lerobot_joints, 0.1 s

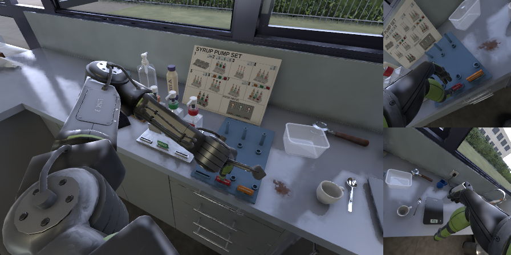R joints 99 23 -62 79 -119 100 -133, 585 -108 372, 0 0 -100, 100 0 0, 96, tips 15 -12 123, 21 106 124, 4 106 125, -13 107 122, -28 104 102. L joints 96 64 -119 136 36 -79 105, 398 261 69, 1 1 -100, -94 -35 -1, 17, tips 15 -31 124, 24 -63 125, 6 -63 125, -10 -40 66, -21 -39 60. Torso joints 448. Base. Head 48 41. Camera 80 64 575, 50 56 -66, 74 -67 0
{"right_j1.pos": 98.8, "right_j2.pos": 22.9, "right_j3.pos": -62.0, "right_j4.pos": 79.3, "right_j5.pos": -118.8, "right_j6.pos": 99.6, "right_j7.pos": -132.6, "right_grip.pos": 100, "right_thumb_x.pos": 14.9, "right_thumb_y.pos": -12.0, "right_thumb_z.pos": 123.1, "right_index_x.pos": 21.1, "right_index_y.pos": 105.6, "right_index_z.pos": 124.2, "right_middle_x.pos": 4.0, "right_middle_y.pos": 106.3, "right_middle_z.pos": 125.3, "right_ring_x.pos": -12.5, "right_ring_y.pos": 106.7, "right_ring_z.pos": 121.6, "right_little_x.pos": -28.1, "right_little_y.pos": 104.4, "right_little_z.pos": 102.2, "left_j1.pos": 95.6, "left_j2.pos": 63.8, "left_j3.pos": -118.8, "left_j4.pos": 135.7, "left_j5.pos": 35.9, "left_j6.pos": -78.5, "left_j7.pos": 104.5, "left_grip.pos": 18, "left_thumb_x.pos": 14.8, "left_thumb_y.pos": -30.9, "left_thumb_z.pos": 124.0, "left_index_x.pos": 23.6, "left_index_y.pos": -62.9, "left_index_z.pos": 125.1, "left_middle_x.pos": 6.3, "left_middle_y.pos": -63.1, "left_middle_z.pos": 125.0, "left_ring_x.pos": -9.9, "left_ring_y.pos": -40.1, "left_ring_z.pos": 66.0, "left_little_x.pos": -21.1, "left_little_y.pos": -39.0, "left_little_z.pos": 59.7, "t1.pos": 447.5, "forward.pos": 0.0, "left.pos": 0.0, "turn_left.pos": 0.0, "pan.pos": 48.1, "tilt.pos": 40.8}

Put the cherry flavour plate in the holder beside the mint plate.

{"right_j1.pos": 98.8, "right_j2.pos": 22.9, "right_j3.pos": -62.0, "right_j4.pos": 79.3, "right_j5.pos": -118.8, "right_j6.pos": 99.6, "right_j7.pos": -132.6, "right_grip.pos": 100, "right_thumb_x.pos": 14.9, "right_thumb_y.pos": -12.0, "right_thumb_z.pos": 123.1, "right_index_x.pos": 21.1, "right_index_y.pos": 105.6, "right_index_z.pos": 124.3, "right_middle_x.pos": 3.9, "right_middle_y.pos": 106.3, "right_middle_z.pos": 125.3, "right_ring_x.pos": -12.6, "right_ring_y.pos": 106.7, "right_ring_z.pos": 121.6, "right_little_x.pos": -28.2, "right_little_y.pos": 104.3, "right_little_z.pos": 102.2, "left_j1.pos": 93.8, "left_j2.pos": 62.8, "left_j3.pos": -121.8, "left_j4.pos": 134.2, "left_j5.pos": 32.0, "left_j6.pos": -76.2, "left_j7.pos": 106.7, "left_grip.pos": 13, "left_thumb_x.pos": 14.8, "left_thumb_y.pos": -34.9, "left_thumb_z.pos": 124.0, "left_index_x.pos": 23.6, "left_index_y.pos": -58.9, "left_index_z.pos": 125.1, "left_middle_x.pos": 6.3, "left_middle_y.pos": -59.1, "left_middle_z.pos": 125.0, "left_ring_x.pos": -9.9, "left_ring_y.pos": -40.9, "left_ring_z.pos": 65.9, "left_little_x.pos": -20.9, "left_little_y.pos": -38.9, "left_little_z.pos": 59.8, "t1.pos": 447.5, "forward.pos": -0.2, "left.pos": 0.1, "turn_left.pos": 0.0, "pan.pos": 48.1, "tilt.pos": 40.8}
